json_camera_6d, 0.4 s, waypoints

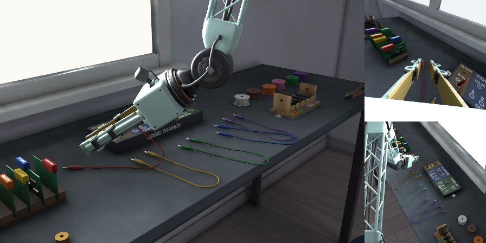R -211 48 929, -82 49 30, 10 -40 91, 30. Camera 466, -1 -93 -37
{"arm": {"position": [-0.211, 0.048, 0.929], "rotation": [-0.564, -0.777, -0.278, 0.100, -0.399, 0.911], "gripper": 0.030}}

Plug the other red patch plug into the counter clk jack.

{"arm": {"position": [-0.249, 0.095, 0.949], "rotation": [-0.534, -0.793, -0.294, 0.039, -0.371, 0.928], "gripper": 0.030}}
